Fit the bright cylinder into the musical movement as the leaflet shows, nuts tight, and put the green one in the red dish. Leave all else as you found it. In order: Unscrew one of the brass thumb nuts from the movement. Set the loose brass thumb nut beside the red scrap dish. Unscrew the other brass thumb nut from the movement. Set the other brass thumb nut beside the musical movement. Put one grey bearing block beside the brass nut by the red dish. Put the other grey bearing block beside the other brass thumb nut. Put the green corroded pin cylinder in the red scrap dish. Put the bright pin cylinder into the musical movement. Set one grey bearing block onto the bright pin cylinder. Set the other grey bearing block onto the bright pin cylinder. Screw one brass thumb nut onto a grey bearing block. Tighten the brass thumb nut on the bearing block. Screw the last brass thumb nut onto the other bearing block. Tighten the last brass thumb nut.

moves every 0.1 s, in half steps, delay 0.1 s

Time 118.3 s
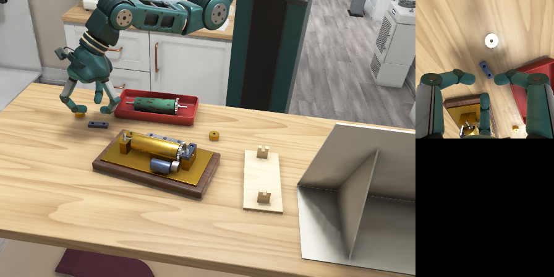C536 R436629452500600500587500550038t500473637i523513636m477513636e501581503

R500516500
R500516500
R500516500500502500500
R500516500
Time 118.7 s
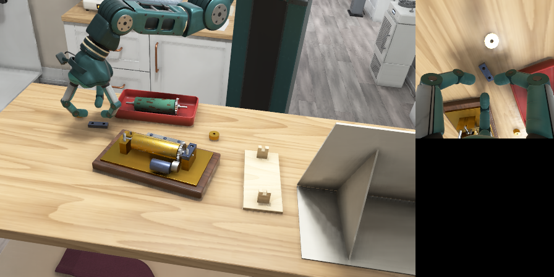C536 R436632452500600500587500550038t500473637i523513636m477513636e501582503

R500516500
R500516500
R500516500
R500516500
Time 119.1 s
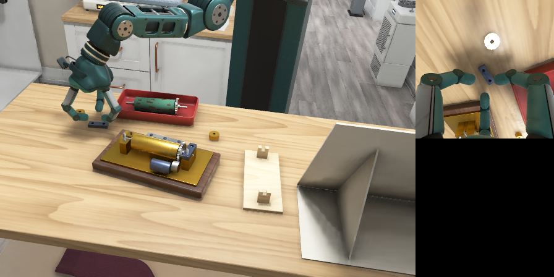C536 R436635452500600500587500549038t500473637i523513636m477513636e501582503

R500514500
hold
hold
hold
R500510500
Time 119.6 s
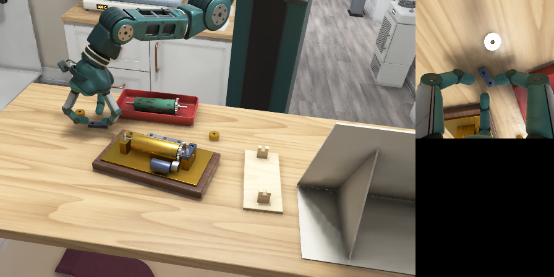C536 R436636452500600500587500549038t500473637i523513636m477513636e501582504

R500518500
R500522500
R500522500
R500522500
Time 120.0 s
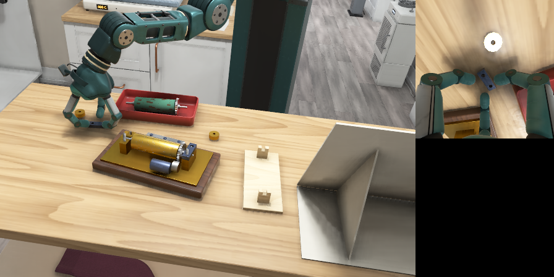C536 R436640452500600500587500549038t500473637i523513636m477513636e501582504

R500520500
R500514500
hold
hold
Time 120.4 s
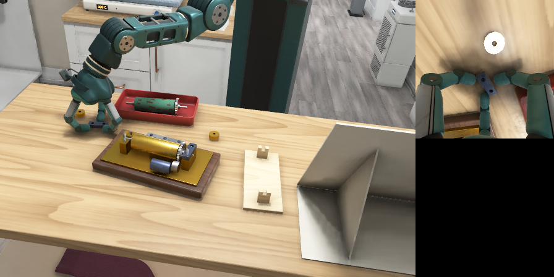C536 R436642452500600500587500549037t500473636i523513636m477513636e501582504

Rt500504500i498499500m502499500
Rt500506500i496498500m504498500
Rt500506500
Ri496498500m504498500
Rt500502500i496498500m504498500
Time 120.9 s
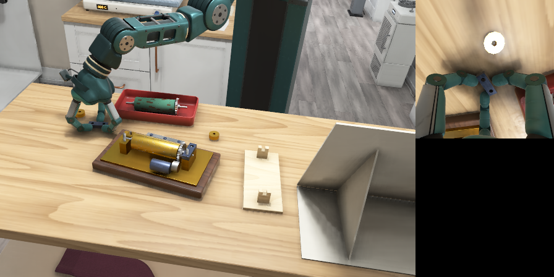C536 R436642452500600500587500549028t500479636i520511636m480511636e501582504

Rt500502500i496498500m504498500
Rt500503500i496498500m504498500
Rt500503500i501500500m504498500
R499504498t500498500m504498500
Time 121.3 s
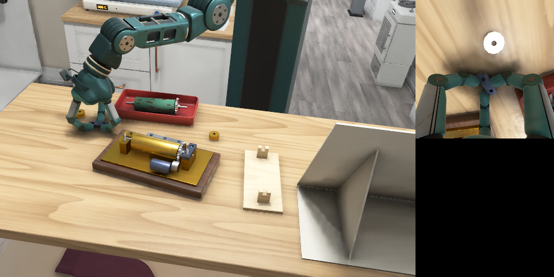C536 R436642452500600500587500549022t500481636i518510637m484510636e501582504

Rm504497500
Rt500500499i499499500m501500500
Rt500504499i495497498m502499498
R500502500m503498497
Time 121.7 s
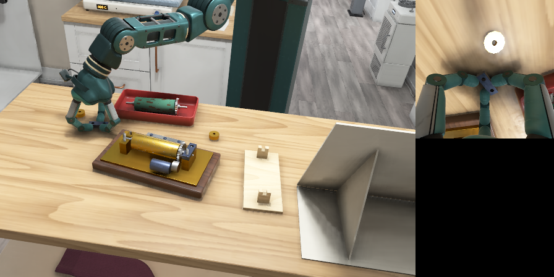C536 R436642452500600500587500549022t500480636i519511636m486508636e501582503

R500494500
R499486498t500502499
R499478498
R500478500
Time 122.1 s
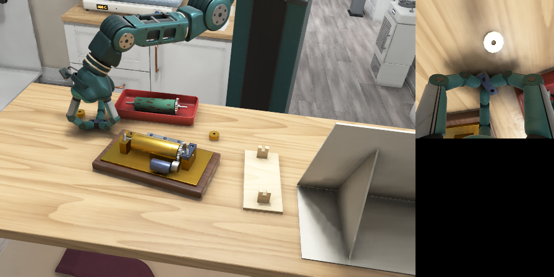C536 R436639452500600500587500549020t500482636i518511636m486508635e501582504

R500478500
R498480501
R495480503500504500500
R488482508500510500500
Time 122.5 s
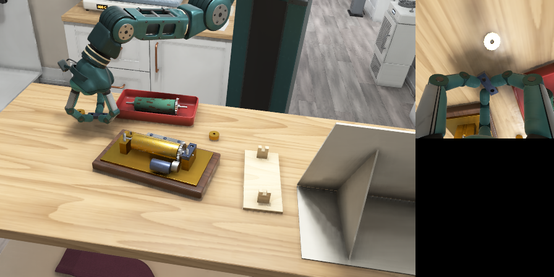C536 R435635452500600500588500548020t500483636i518511636m486508635e501582504

R475488517500520500500
R463494525500532500500
R453498532500540500500
R450502533500542500500
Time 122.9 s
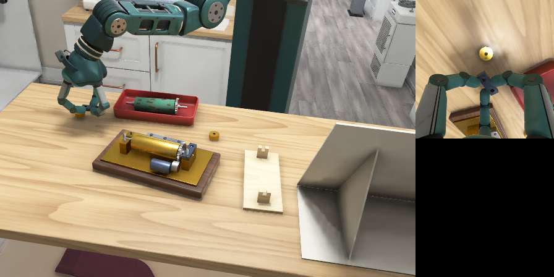C536 R429633457500600500596500529020t500483636i518511636m486508635e497580503

R457508530500536500500
R467514523500528500500
R480520514500516500500
R492522506501508502500
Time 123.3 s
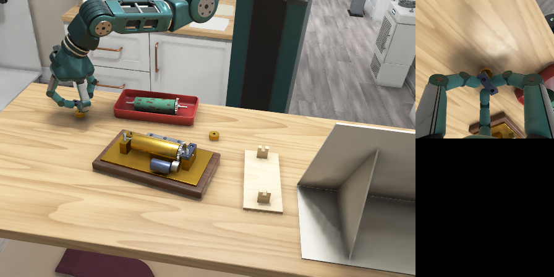C536 R421635462501600499600499509020t500483636i518511636m486508635e492576503

R498524501
R501524497500500500500
hold
R500506500
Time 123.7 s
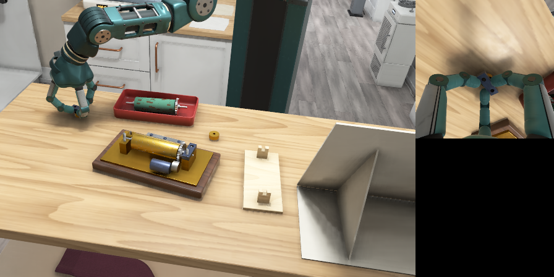C536 R421639462500600500600500507020t500483635i518510636m486508635e492576502

hold
hold
Rt500501499m502499499
Rt500497500i500500499m497502500
Rt500491501i505503500m491505501
